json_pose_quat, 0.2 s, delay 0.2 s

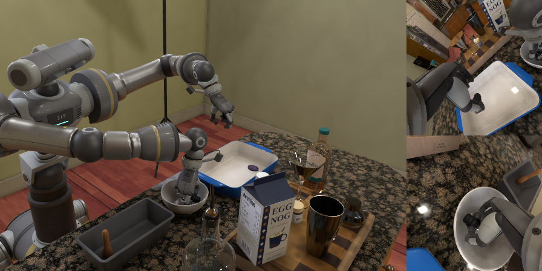R 620 180 33, -8 33 -94, 21 -91 -34, 11, tips 15 23 90, 14 56 91, 5 37 55, -8 35 49, -18 34 45. L 569 385 202, 0 0 -100, -100 4 0, 19, tips 13 -18 90, 14 -61 92, 5 -37 62, -8 -33 55, -18 -33 50. Camera 1203 -535 718, -55 71 -44, 78 62 3
{"right": {"position": [0.620, 0.180, 0.033], "rotation": [0.173, -0.978, -0.113, 0.022], "gripper": 0.011, "thumb": [0.015, 0.023, 0.090], "index": [0.014, 0.056, 0.091], "middle": [0.005, 0.037, 0.055], "ring": [-0.008, 0.035, 0.049], "little": [-0.018, 0.034, 0.045]}, "left": {"position": [0.569, 0.385, 0.202], "rotation": [0.001, -0.693, 0.721, 0.001], "gripper": 0.019, "thumb": [0.013, -0.018, 0.090], "index": [0.014, -0.061, 0.092], "middle": [0.005, -0.037, 0.062], "ring": [-0.008, -0.033, 0.055], "little": [-0.018, -0.033, 0.050]}}

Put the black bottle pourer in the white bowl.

{"right": {"position": [0.620, 0.180, 0.032], "gripper": 0.000, "thumb": [0.015, 0.026, 0.089], "index": [0.014, 0.054, 0.090], "ring": [-0.008, 0.036, 0.049], "little": [-0.018, 0.034, 0.044]}, "left": {"position": [0.570, 0.385, 0.202], "rotation": [0.000, -0.693, 0.721, 0.002], "thumb": [0.014, -0.017, 0.090], "index": [0.014, -0.062, 0.091]}}
